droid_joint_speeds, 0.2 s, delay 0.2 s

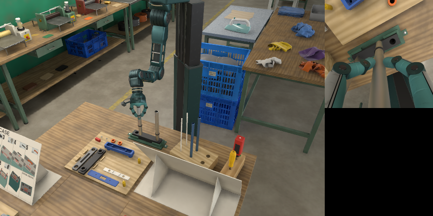R joints -41 7 113 19 -84 154, 344 279 204, 0 1 -100, -32 -95 -1, 17, tips 0 -16 153, 15 9 153, -14 8 152. Torso joints 733. Base. Camera 703 1496 1166, -31 -75 -59, -92 40 -2

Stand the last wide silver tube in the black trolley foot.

[0.04, -0.04, 0.03, -0.01, -0.01, 0.00, 0.99, 0.000, 0.000, 0.000, 0.000, 0.000, 0.000, 0.000, 0.000, 0.000, 0.000, 0.000, 0.000, 0.00]
